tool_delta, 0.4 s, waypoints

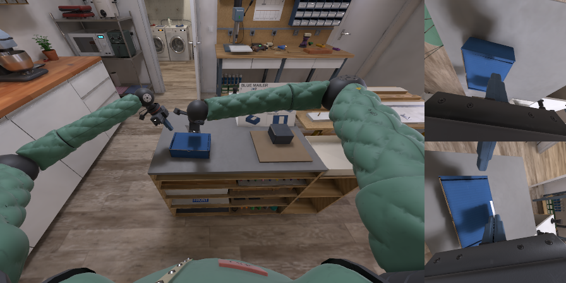R -104 479 594, -23 79 56, 4 -57 82, 0. L -236 523 625, 42 91 -2, 5 0 100, 0. Base. Camera 1429, 0 71 70, 100 0 0

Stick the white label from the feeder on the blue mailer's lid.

R499500500500500500499 L500500500500500500501 B500500500
